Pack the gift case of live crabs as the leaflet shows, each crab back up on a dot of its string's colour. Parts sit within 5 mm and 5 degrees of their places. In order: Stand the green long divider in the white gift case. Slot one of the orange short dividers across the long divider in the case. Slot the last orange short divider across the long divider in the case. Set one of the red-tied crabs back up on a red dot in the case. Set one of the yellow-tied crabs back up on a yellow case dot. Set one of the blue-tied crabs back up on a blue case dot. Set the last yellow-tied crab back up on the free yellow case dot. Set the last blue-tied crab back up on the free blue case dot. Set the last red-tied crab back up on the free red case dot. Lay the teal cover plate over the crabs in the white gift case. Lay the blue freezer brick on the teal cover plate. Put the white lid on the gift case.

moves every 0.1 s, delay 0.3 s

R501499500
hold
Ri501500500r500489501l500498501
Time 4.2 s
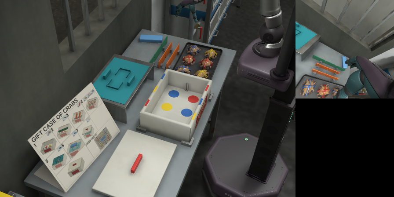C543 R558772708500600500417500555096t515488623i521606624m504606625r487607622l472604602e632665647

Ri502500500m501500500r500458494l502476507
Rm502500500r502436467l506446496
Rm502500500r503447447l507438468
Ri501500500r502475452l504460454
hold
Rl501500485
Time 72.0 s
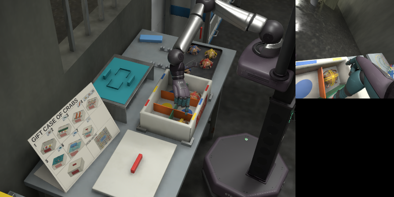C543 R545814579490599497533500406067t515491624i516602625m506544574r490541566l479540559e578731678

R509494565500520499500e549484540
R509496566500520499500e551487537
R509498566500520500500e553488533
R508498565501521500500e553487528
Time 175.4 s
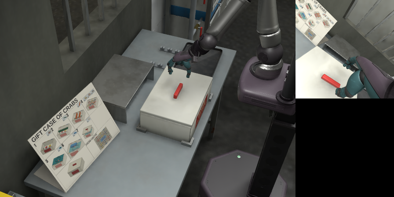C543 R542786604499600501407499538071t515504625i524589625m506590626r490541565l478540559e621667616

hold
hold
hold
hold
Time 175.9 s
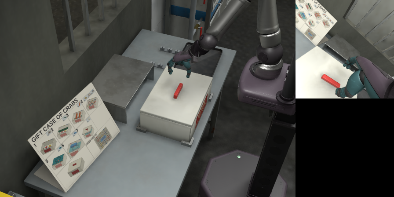C543 R542787604499600501407499538071t515504625i524589625m506590626r490541566l479539560e621667616

done
